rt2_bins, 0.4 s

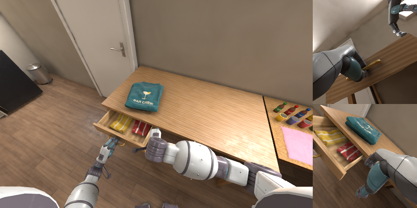R 399 14 832, 0 -1 -100, 100 -7 0, 100, tips 21 -2 153, 30 118 155, 6 118 155. L 466 300 718, 88 -40 -25, -23 10 -97, 0, tips 20 -49 152, 28 -60 152, 7 -58 151. Base. Head 0 49. Camera 103 2 1547, 66 0 -75, 0 -100 0

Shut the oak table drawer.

0 128 128 128 128 128 128 41 128 128 128 128 128 128 128 128 128 160 114 129 128 128 128 254 128 128 128 128 128 128 128 128 128 128 128 128 128 128
